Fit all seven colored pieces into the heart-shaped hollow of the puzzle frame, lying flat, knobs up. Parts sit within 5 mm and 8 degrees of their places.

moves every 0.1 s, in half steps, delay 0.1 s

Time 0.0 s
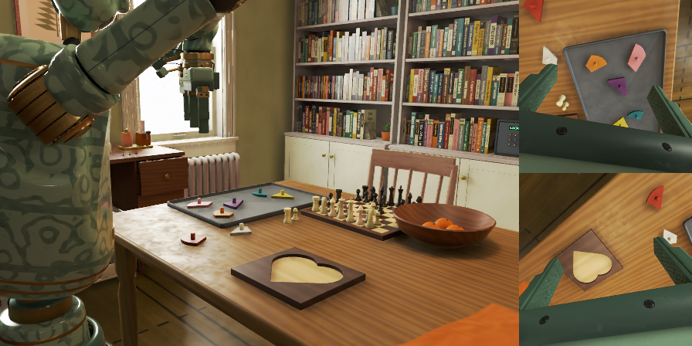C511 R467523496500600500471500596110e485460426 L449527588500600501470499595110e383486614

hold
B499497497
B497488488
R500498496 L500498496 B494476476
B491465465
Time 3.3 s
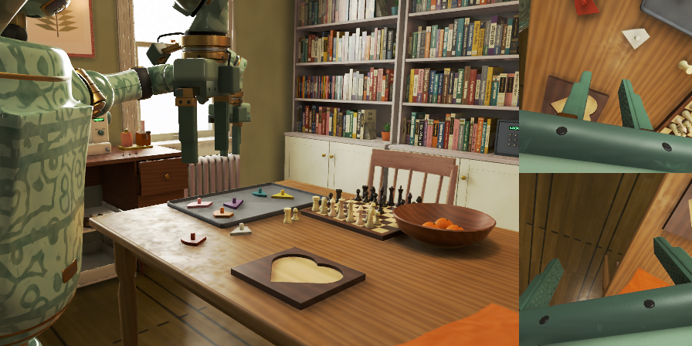C511 R483523408500600500529500596110e460463340 L482545538499600500567500575034e417498569

R525498446500520500500 L508528525500536498500
R523500444500520500500 L508528525500538500500
R523500442498520500500 L508530525500538500500
R521500440498520500500 L510530523500538498500
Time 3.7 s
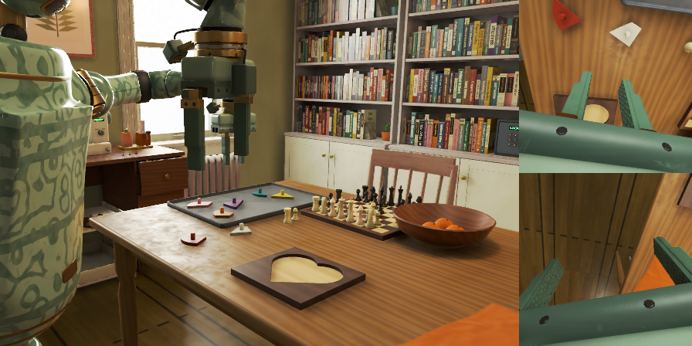C511 R489523395500600501543499590110e456466331 L484552543500600500585500553034e417501569

R519498442500520500500 L508530523500536498500
R517498440500520498500 L506532522502536500500
R513500439498520498500 L506534520502538500500
R511500439498520500500 L506534518500538498500
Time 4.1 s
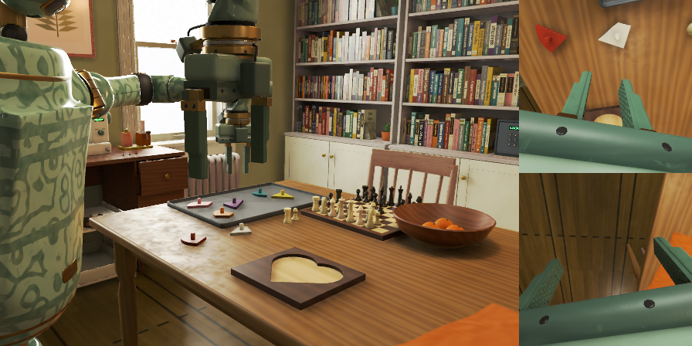C511 R492523383500600501555499583110e451468323 L486558548500600500595500531034e417502569

R509498437500520500500 L506534518500538498500
R507498437500520500500 L505534516502536498500
R505500437498520500500 L505536514502536500500
R503500436498520500500 L503538512500538500500
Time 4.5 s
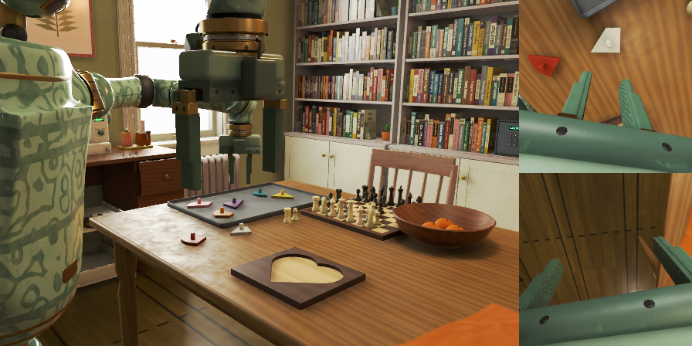C511 R494523368500600501569499573110e445471316 L488567552500600500600500499034e417504569

R501498436498518500500 L503538512500538498500
R497498436500520500500 L503536510500536498500
R495500438500520500500 L501538508500536500500
R493500444498516500500e476528474 L501538508500538500500e510500497
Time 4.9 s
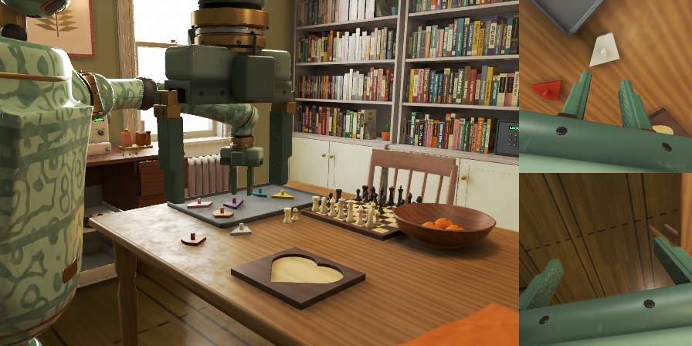C511 R494523355500600500578500563110e438474309 L489575554500600500596500474034e419505569

R494500452498514500500e484532477 L503538506500538498500
R495500460500512500500 L502538504502536498500
R493498468500510500500 L498540504502536500500
R494498480498506500500 L500536502500530500500
